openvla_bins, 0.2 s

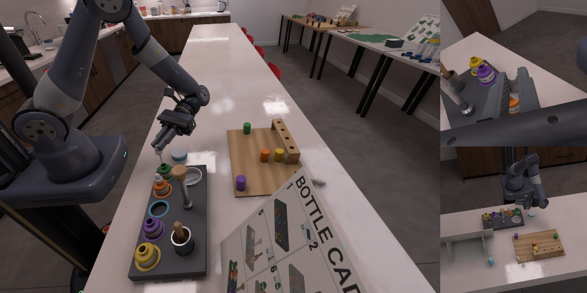R -180 -5 571, -45 75 -49, -88 -27 40, 13. Base. Camera 508, -4 -77 -63

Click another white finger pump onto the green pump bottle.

128 130 128 128 128 128 0 128 128 128
